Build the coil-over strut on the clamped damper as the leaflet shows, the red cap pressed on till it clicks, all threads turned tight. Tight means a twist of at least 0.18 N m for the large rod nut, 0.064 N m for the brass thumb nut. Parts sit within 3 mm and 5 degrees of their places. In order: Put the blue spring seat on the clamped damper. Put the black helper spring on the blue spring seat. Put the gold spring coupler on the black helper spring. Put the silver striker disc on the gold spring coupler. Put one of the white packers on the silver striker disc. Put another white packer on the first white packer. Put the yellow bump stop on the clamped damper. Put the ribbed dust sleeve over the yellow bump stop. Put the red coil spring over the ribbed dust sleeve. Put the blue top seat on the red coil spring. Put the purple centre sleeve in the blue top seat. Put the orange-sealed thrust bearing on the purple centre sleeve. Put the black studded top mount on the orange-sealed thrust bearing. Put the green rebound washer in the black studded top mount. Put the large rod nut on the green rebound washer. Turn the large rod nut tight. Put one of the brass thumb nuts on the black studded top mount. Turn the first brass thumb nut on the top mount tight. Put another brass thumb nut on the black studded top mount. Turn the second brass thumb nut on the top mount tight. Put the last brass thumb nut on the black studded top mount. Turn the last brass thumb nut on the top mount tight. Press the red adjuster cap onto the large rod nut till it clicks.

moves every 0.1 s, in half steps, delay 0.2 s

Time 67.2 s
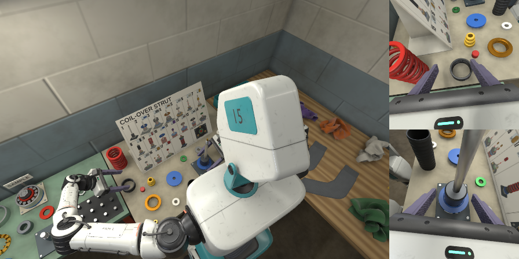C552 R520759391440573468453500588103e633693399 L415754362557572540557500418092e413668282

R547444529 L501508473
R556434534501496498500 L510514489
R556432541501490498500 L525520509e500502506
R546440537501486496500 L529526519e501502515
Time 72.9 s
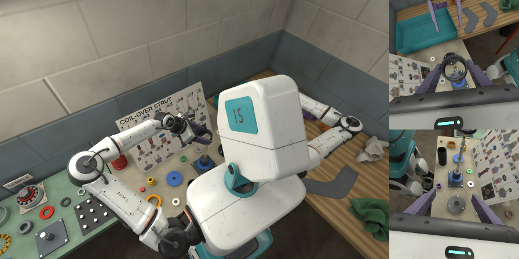C552 R570707414440573468453500588103e661658380 L521690391563572528540500408073e431626315

hold
L508508503
L514520507
L511548506
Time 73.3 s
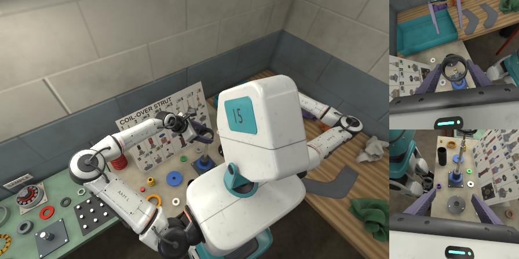C552 R570707414440573468453500588103e661658380 L522689392564572528540500408073e432626316

L504572501
L501588498
L498594499
L500596500e505540529
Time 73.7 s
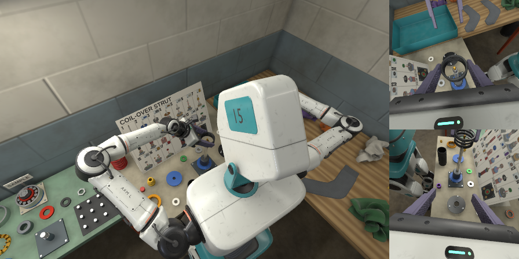C552 R570707414440573468453500588103e661658380 L524701393564572528540500408073e433629321

L500596500e505540527
L498596499e507546528
L498594499
L500580500
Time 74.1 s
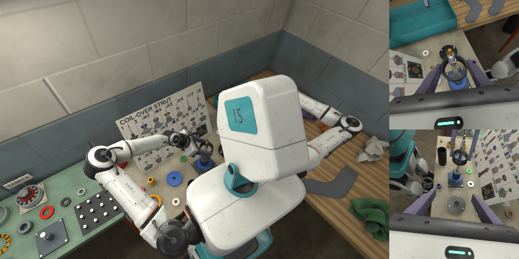C552 R570707414440573468453500588103e661658380 L524723393564572528540500408073e433639327

L501566498
L498554499
L500548500
L500554500
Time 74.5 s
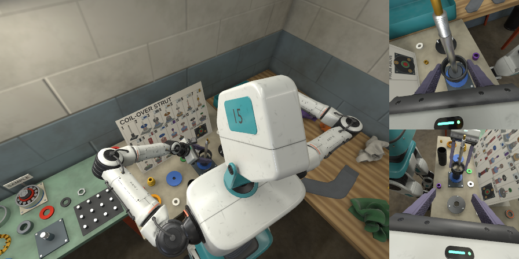C552 R570707414440573468453500588103e661658380 L524740393564572528540500408073e434649332

L498558499
L498548499
L500532500
L501514498
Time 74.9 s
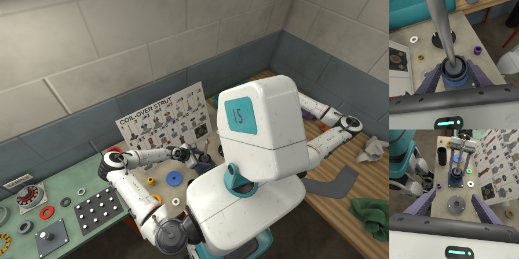C552 R570707414440573468453500588103e661658380 L524752393564572528540500408073e435659334

hold
L500500500
hold
L500500500500500500531
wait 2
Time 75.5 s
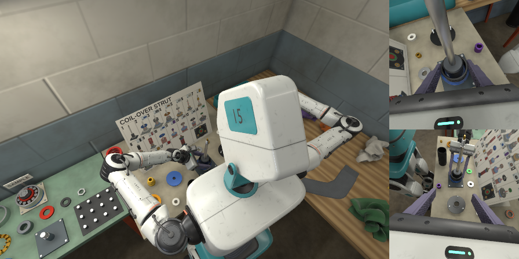C552 R570707414440573468453500588103e661658380 L524755393564572528540500408073e436662334

hold
hold
hold
L498498499
L487486495
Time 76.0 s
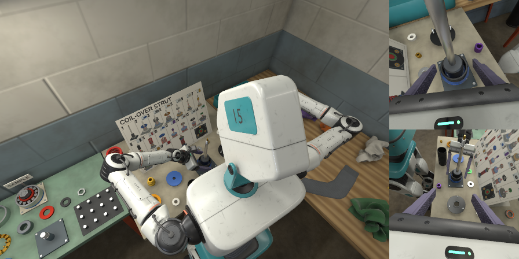C552 R570707414440573468453500588103e661658380 L524755393564572528540500408104e436662334

L474470491
L461458484500504500500
L454454482497508501500
L445456483497516501500
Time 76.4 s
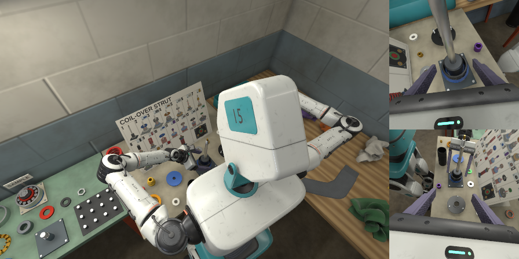C552 R570707414440573468453500588103e661658380 L521752392564572528540500408104e433660331

L443464482499522502500
L455476484500518500500
L470484489500514500500
L467488486499516502500e490502486
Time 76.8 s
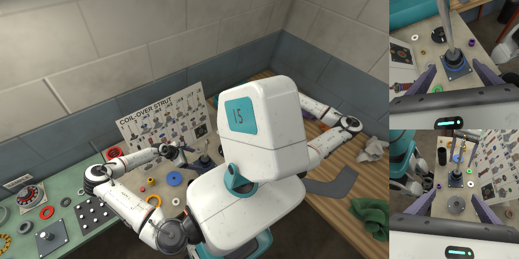C552 R570707414440573468453500588103e661658380 L510742388565573521530500405104e425660320

L454484480499520502500e490498481
L431482467500530500500e486500474
L415484453500538500500
L407490444499540502500
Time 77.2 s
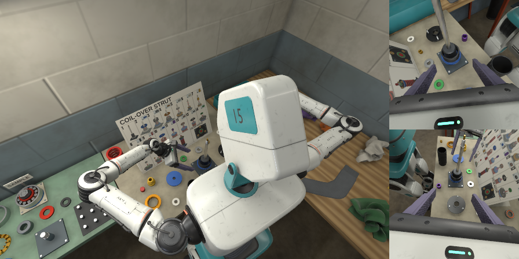C552 R570707414440573468453500588103e661658380 L501739384567573512518500402104e422660316

L407498440499542502500
L410506436498542499500
L411516433498542499500e498506495
L415524430499542502500
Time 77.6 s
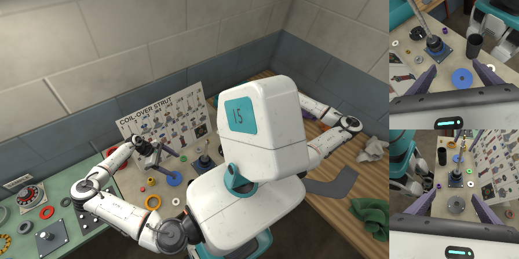C552 R570707414440573468453500588103e661658380 L482736373567574492488501401104e419662309

L418532427499542502500
L424542427498542499500
L432546429498540499500
L450542444497532501500
